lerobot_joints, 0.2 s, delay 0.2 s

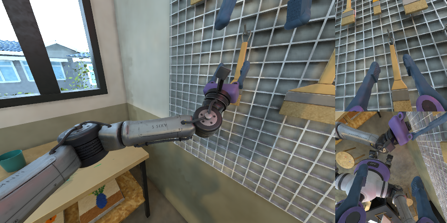R joints 169 10 -135 63 -16 115 -143, 351 -137 662, 0 0 -100, 0 -100 0, 100. L joints 90 -3 -80 88 -42 -53 -67, 520 -195 591, 59 -50 63, -68 -73 5, 55. Torso joints 220. Camera 133 2 589, 93 2 -36, 2 -100 0
{"right_j1.pos": 169.5, "right_j2.pos": 9.8, "right_j3.pos": -135.0, "right_j4.pos": 63.0, "right_j5.pos": -15.8, "right_j6.pos": 115.3, "right_j7.pos": -142.9, "right_grip.pos": 100, "left_j1.pos": 90.4, "left_j2.pos": -2.6, "left_j3.pos": -80.0, "left_j4.pos": 87.7, "left_j5.pos": -42.2, "left_j6.pos": -53.1, "left_j7.pos": -66.8, "left_grip.pos": 55, "t1.pos": 219.5}

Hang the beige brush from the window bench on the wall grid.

{"right_j1.pos": 169.4, "right_j2.pos": 9.8, "right_j3.pos": -135.0, "right_j4.pos": 62.9, "right_j5.pos": -15.9, "right_j6.pos": 115.4, "right_j7.pos": -142.9, "right_grip.pos": 100, "left_j1.pos": 90.6, "left_j2.pos": 3.4, "left_j3.pos": -80.1, "left_j4.pos": 100.0, "left_j5.pos": -38.4, "left_j6.pos": -58.2, "left_j7.pos": -71.6, "left_grip.pos": 55, "t1.pos": 219.3}
